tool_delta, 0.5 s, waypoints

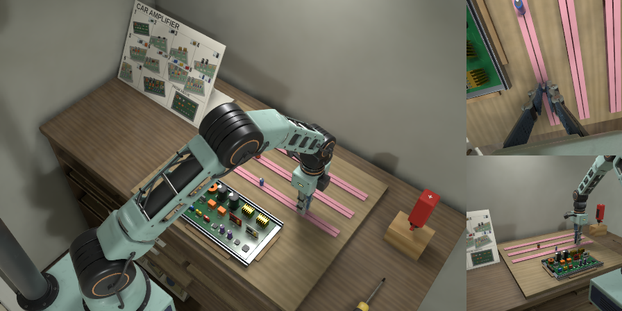R 200 1117 742, 0 100 0, 64 0 77, 11. Base. Camera 1170, 0 77 64, 100 0 0

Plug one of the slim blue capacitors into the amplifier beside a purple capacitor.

R508478472500500500489 B500500500
